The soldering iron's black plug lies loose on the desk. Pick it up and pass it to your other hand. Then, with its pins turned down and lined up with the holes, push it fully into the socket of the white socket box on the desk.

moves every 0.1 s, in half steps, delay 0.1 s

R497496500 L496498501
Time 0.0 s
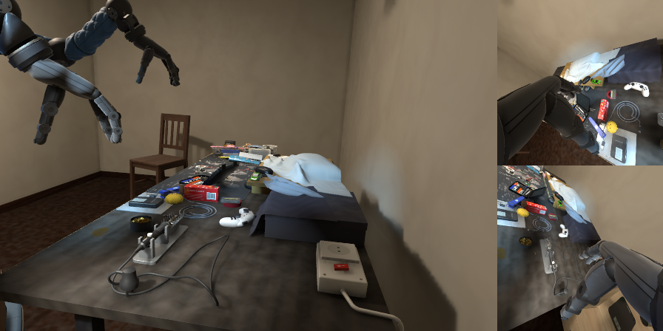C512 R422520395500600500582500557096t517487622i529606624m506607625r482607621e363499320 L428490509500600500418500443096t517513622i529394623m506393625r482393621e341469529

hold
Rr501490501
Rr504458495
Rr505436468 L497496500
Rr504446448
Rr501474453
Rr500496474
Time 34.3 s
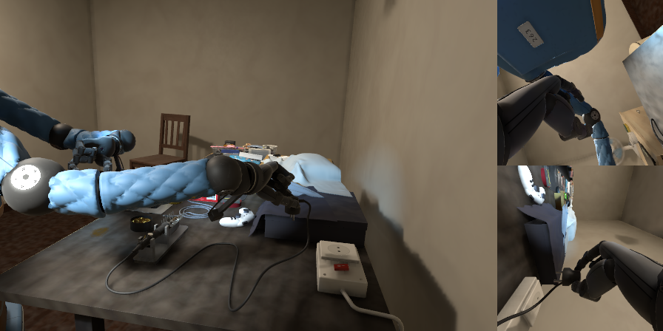C512 R527555423583553517500469595009t516530623i525565624m506545563r486543557e416538372 L403546444548520415584517551032t517487623i526421625m506456575r487459566e335540531

Re509526489 L497496500e512524513
R496494501e509528489 Le514524515
R496494501501500499500e512528489 Le514526515
Re512528489 Le515528513
Re513528491 Le516528515
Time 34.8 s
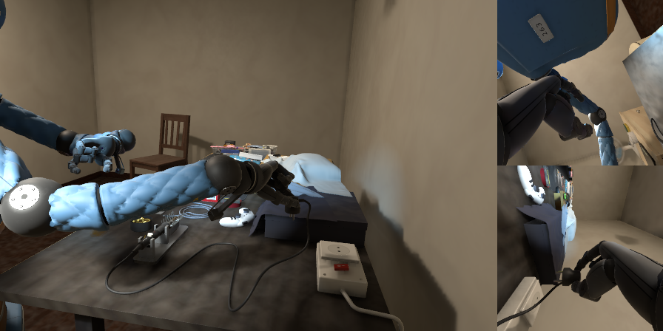C512 R527555422583553517500469595009t516530623i525565624m506545563r486543557e417545367 L403546444548520415584517551032t517487623i526421625m506456575r487459566e338547535

Re514528492 Le518528513
Re513528493 Le518528513
Re514526495 Le518528513
Re514526495 Le519526512
Re516526496 Le519526512
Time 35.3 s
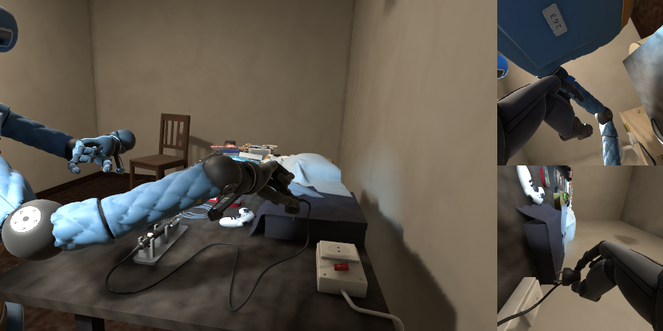C512 R527555422583553517500468595009t516530623i525565624m506545563r486543557e420553363 L403546444548520415584517551032t517487623i526421625m506456575r487459566e342554540

Re516526496 Le521526513
Re517526498 Le522526512
Re516526499 Le522526512
Re516526499 L496496498499500499500e522524512
R497496500e515524502 Le521520511
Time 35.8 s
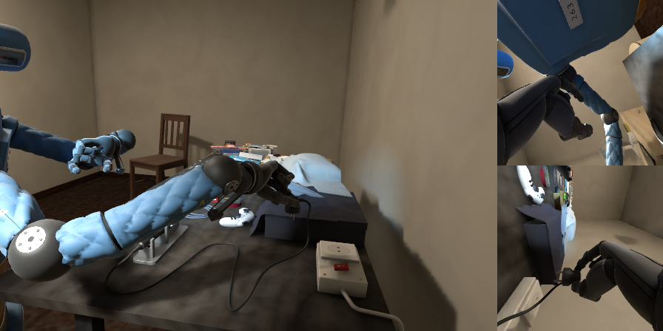C512 R527555422583553517500469595009t516530623i525565624m506545563r486543557e424560361 L403546444548520415584517551032t517487623i526421625m506456575r487459566e348561544

Re514520503 L496498501e518518508
Re511516503 Le513514505
R497498500e508512503 Le511512503
Re507510504 L497498500
R496500501
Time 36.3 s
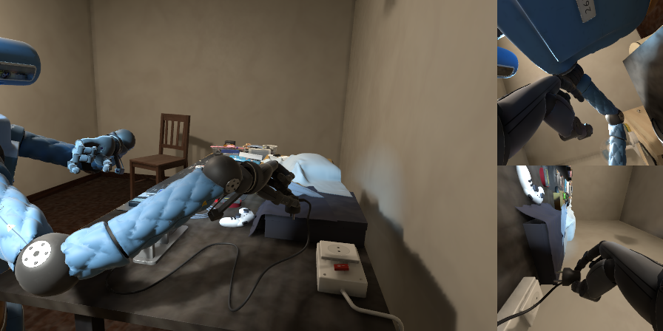C512 R527555422583552517500468595009t516530623i525565624m506545563r486543557e426564360 L403546444548520415584516551032t517487623i526421625m506456575r487459566e352565546

L497500500
hold
hold
hold
hold
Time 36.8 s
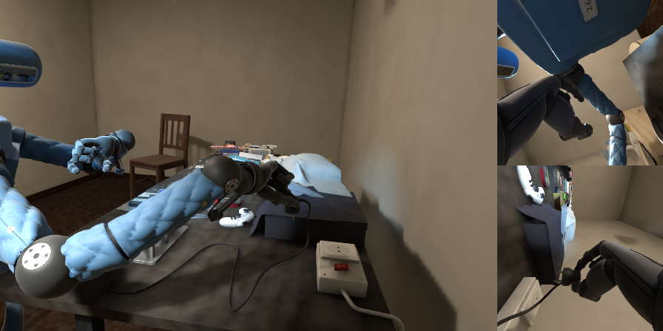C512 R527555422583552518500468595009t516530623i525565624m506545563r486543557e426565359 L403546444548520415584516551032t517487623i526421625m506456575r487459566e352566546

R535508500499514501500t511541479i497458474
R575522498496528501500
R591528500496532501500
R589526499497534500500
R581526498499532499500
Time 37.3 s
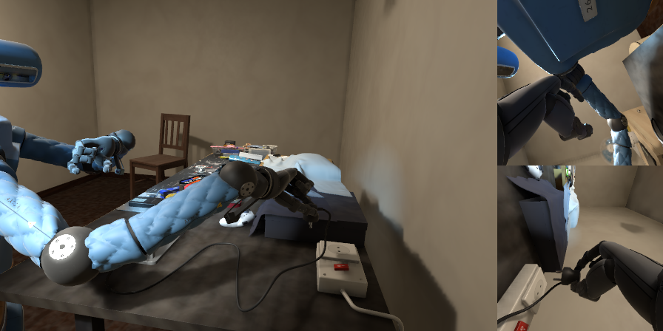C512 R541560421584554503515470594009t518529623i525565624m506545563r486543557e432564369 L403547444548520415584517551032t517487623i526421625m506456575r487459566e352566546

R568528499497528500500
R540532499497518500500
R511530500
R499520499
hold
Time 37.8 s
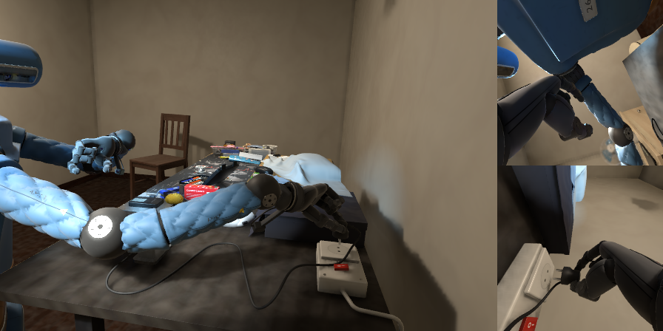C512 R556569420583554486534472590009t519529623i525565624m506545563r486543557e437562384 L403547444548520415584517551032t517487623i526421625m506456575r487459566e352566546

hold
R496496501
hold
R494498503490494501500
R493500504482490501500
R493498501487494501500
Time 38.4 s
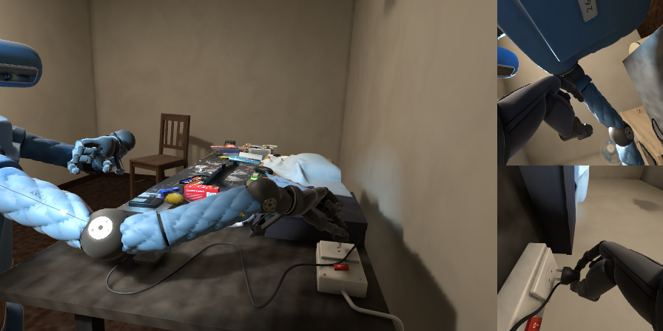C512 R556570421583554486532474591009t519529623i525565624m506545563r486543557e437562384 L403547444548520415584517551032t517487623i526421625m506456575r487459566e352566546

R494496500496498501500t507542479i497458475
hold
hold
R496498501503504500500
R496500498504508502500
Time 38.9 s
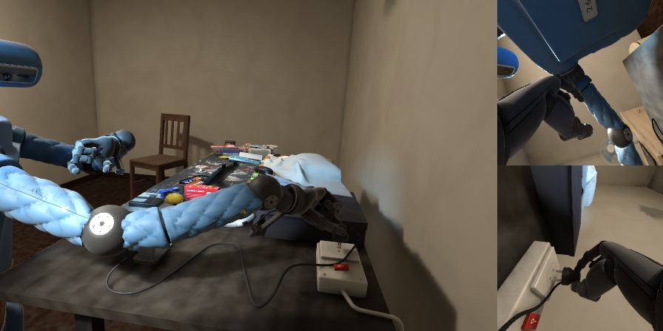C512 R556570421583554485530480593009t517529623i525565624m506545563r486543557e438561384 L403547444548520415584517551032t517487623i526421625m506456575r487459566e352566546

R496506498
R494508500
R496510501
R496512498
R496516498
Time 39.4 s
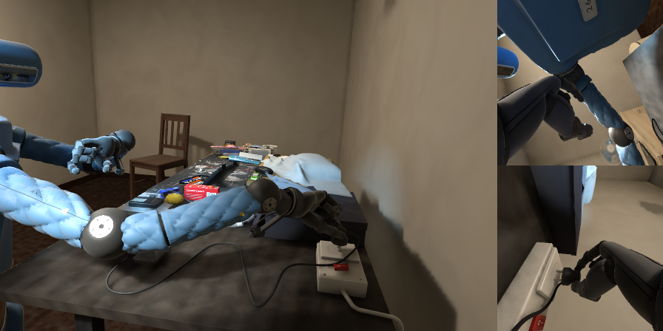C512 R556573421582554484533478592009t517530623i525565624m506545563r486543557e437562384 L403547444548520415584517551032t517487623i526421625m506456575r487459566e352566546

R496520496
R496528493497500503500
R495536489497502506500
R493538487496502507500t510539480
R493546484494500508500t510537481
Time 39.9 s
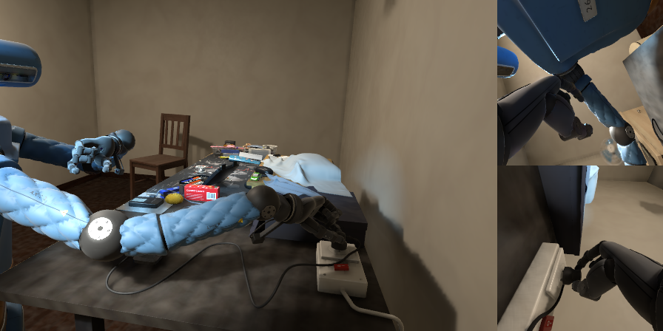C512 R555576420582554484533478592008t516532622i525568625m506545563r486543557e437564384 L403547444548520415584516551032t517487623i526421625m506456575r487459566e352566546

R495556483493500510500t506537480i496455476
R495566480491502511500
R495568480491502511500
R495562480491502511500
R496560481t512530484i495448475
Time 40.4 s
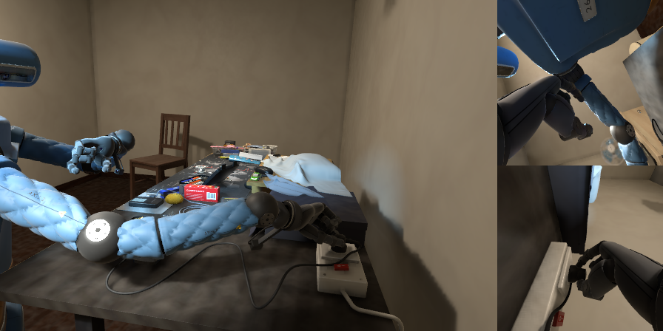C512 R555580419582555483534478592004t509539619i526575625m506545563r486543557e436565384 L402546444548519415584516551032t517487623i526421625m506456575r487459566e352566546

hold
R498558486488500511500
R498556486 L503498497
hold
R498552486
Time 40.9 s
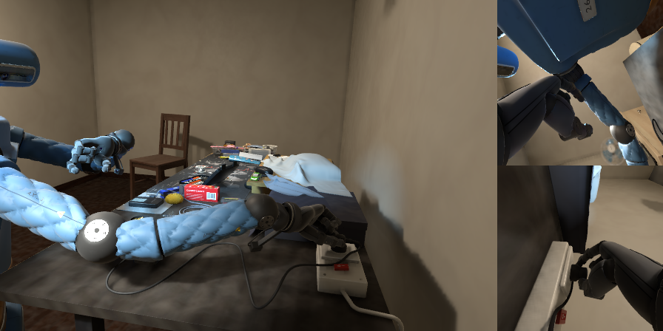C512 R554580418581556483534478592003t508542618i526578625m506545563r486543557e436565384 L402546444548519415584516551032t517487623i526421625m506456575r487459566e352566546

R497534491491500508500
R496516496493500504500
R497500500494500500500
R499488501496500498500
R497482503
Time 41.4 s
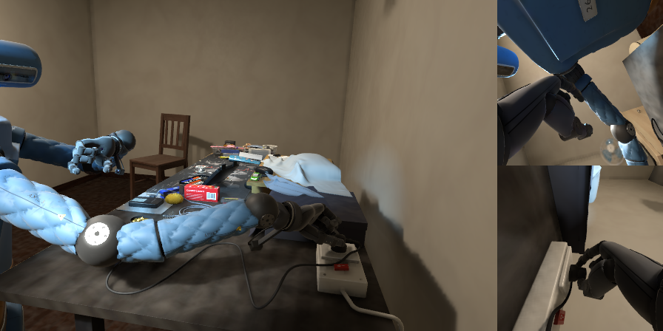C512 R555580419582555484533478592004t509541619i526577625m506545563r486543557e436565383 L403547444548520415584517551032t517487623i526421625m506456575r487459566e353566546

R496478501497500497500
R496478501t511531483i495449476
hold
hold
hold
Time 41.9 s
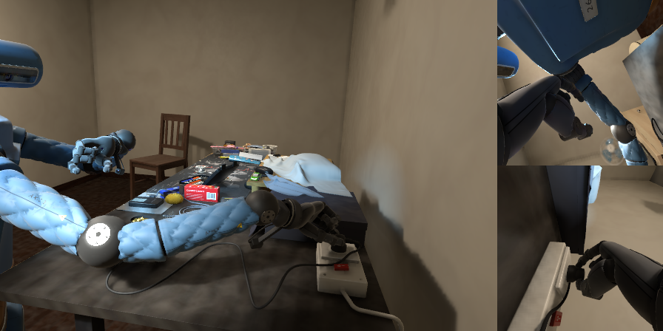C512 R555579419582555483533479592005t511538620i526574625m506545563r486543557e436565383 L403546444548520415584516551032t517487623i526421625m506456575r487459566e353566547

R494490500t507526487i497461485
R494494500500500500500t502509497i499486498
R487486501t499500500i500501500
R476474503t500500499i500502500
R464464506t500498500i500504500
R457454510t500495501i500504500m500500501
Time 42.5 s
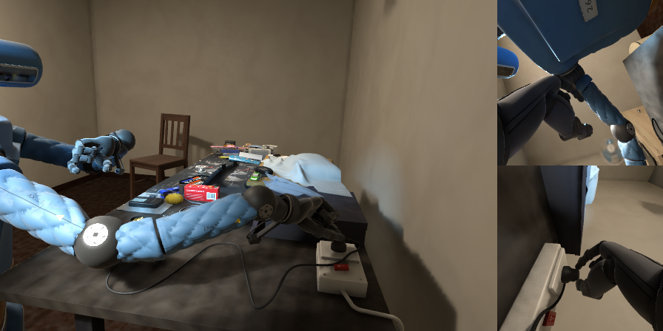C512 R553575420582555483533479592004t511539620i526574625m506545563r486543557e435565381 L403546444548520415584516551032t517487623i526421625m506456575r487459566e352565547

R453442511t503483502i501508499m500499505r500498504
R449434510t504482503i501505500m500498507r500497507
R449430510t504485502i500502500m500498508
R453434511t503492501i500497500m500500506r500499506
R470456506i500496500m500501504
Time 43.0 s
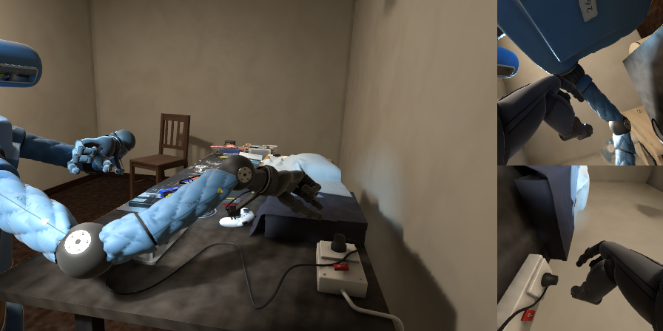C512 R541559422582555483533479592025t515521623i527581625m506543570r487540563e433565373 L403546444548520415584517551032t517487623i526421625m506456575r487459566e352566546

Ri499496500m500501503
Rt501499500r500500501
hold
R496496501
hold
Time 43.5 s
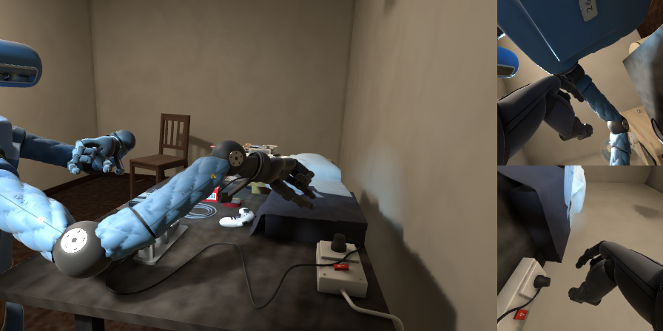C512 R537554423582555483533479592026t517517623i526576625m506544575r487540566e433564371 L403547444548520415584517551032t517487623i526421625m506456575r487459566e352566546

hold
hold
hold
hold
hold
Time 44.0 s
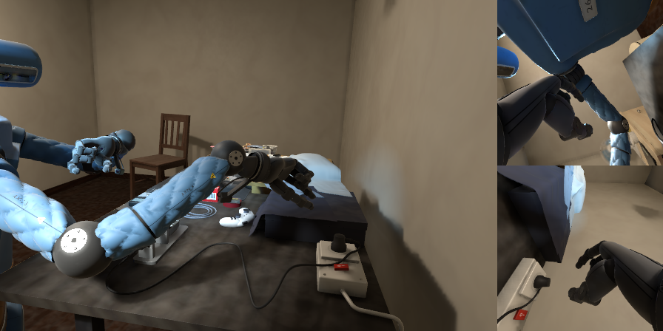C512 R537554423582555483533479592027t517517623i526576625m506544575r487540566e433564371 L403547444548520415584517551032t517487623i526421625m506456575r487459566e352566546

hold
hold
hold
hold
hold
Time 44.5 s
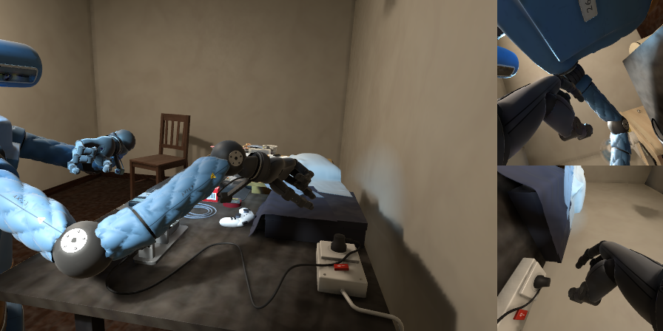C512 R537554423582555483533479592027t517517623i526576625m506544575r487540566e433564371 L403547444548520415584517551032t517487623i526421625m506456575r487459566e352566546

done
